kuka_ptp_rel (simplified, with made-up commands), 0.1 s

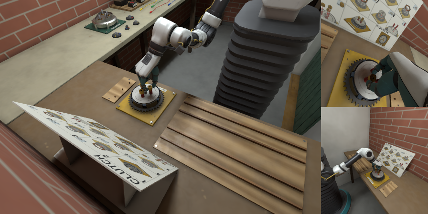R joints 18 16 101 4 -83 19, 518 -348 88, 0 0 -100, 95 -32 0, 9, tips 20 31 124, 16 64 125, 6 45 63, -10 43 56, -22 42 51. Torso joints 424. Base. Camera 917 -17 558, -53 -38 -76, -52 85 -6

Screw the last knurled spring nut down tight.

PTP_REL {A1 0.47, A2 3.43, A3 -0.77, A4 9.63, A5 0.50, A6 -8.52}
SET_index({index_x 0.4, index_y 1.2, index_z -0.6})
